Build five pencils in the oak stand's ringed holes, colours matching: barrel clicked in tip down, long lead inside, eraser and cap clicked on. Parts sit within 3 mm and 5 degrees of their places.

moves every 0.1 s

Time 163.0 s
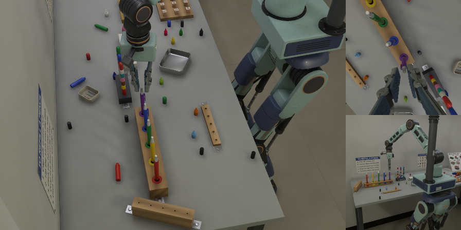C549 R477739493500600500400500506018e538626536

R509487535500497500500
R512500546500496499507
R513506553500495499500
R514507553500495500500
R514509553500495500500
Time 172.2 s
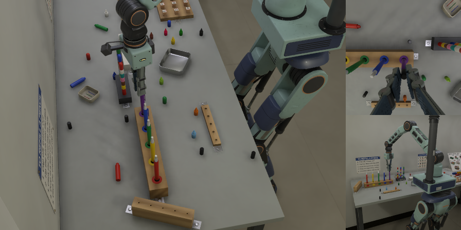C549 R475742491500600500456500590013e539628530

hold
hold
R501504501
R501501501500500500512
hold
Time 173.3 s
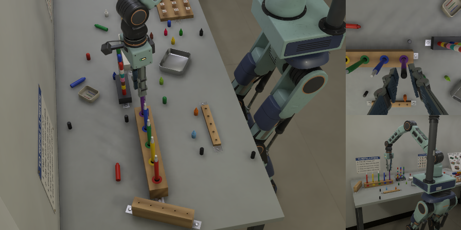C549 R475740491500600500458500591025e540627531

R490474502500511501500
R481489504500516500500
R478511505500519499500
R479527505500520500500
R484536504500519501500
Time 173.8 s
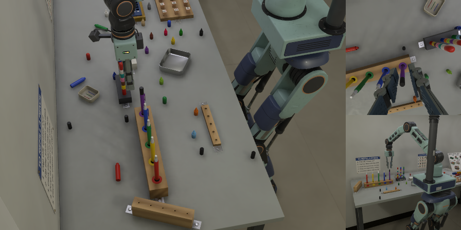C549 R466739493501600500486500599025e536631530

R487537503500519501500
R490538502500519500500
R492539502500519500500
R494538501500518501500
R496536501500518501500
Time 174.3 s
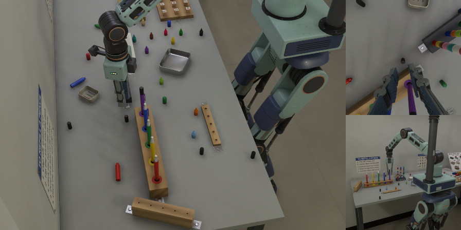C549 R461759494501600500522500598025e529644524

R498533501500515501500
R499525500500509501500
R500513500500504501500
hold
hold
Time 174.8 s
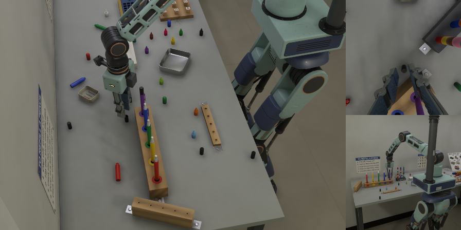C549 R460771495500600500537500593025e527651522

R500500500500500500500
R500501500
R501506500
R501511500
R501515500
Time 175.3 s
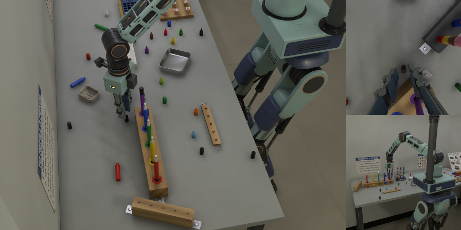C549 R460773495500600500537500593025e526652521

R500514500
R500511500
R500508500
hold
R499501500
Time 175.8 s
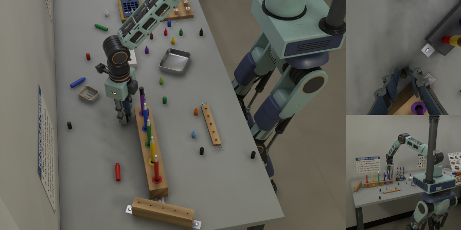C549 R460778495500600500537500593025e525655521

R500500500500500500475
hold
hold
hold
hold
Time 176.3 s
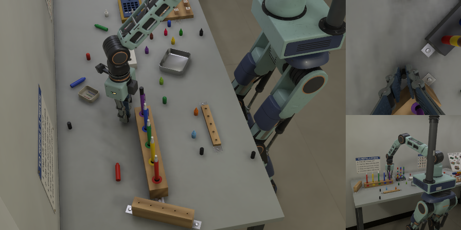C549 R460778495500600500537500593013e525655521

hold
hold
hold
R500485500500498500500
R500470499500496501500
R502458498500493502500
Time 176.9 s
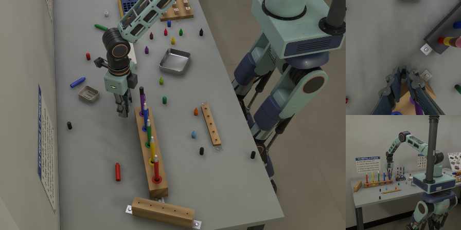C549 R460770494498600500533501594012e527651522

R504454497500491502500
R506451494500490502500
R508450491501490503500
R512453488501490503500e525473500
R515455484501490502500
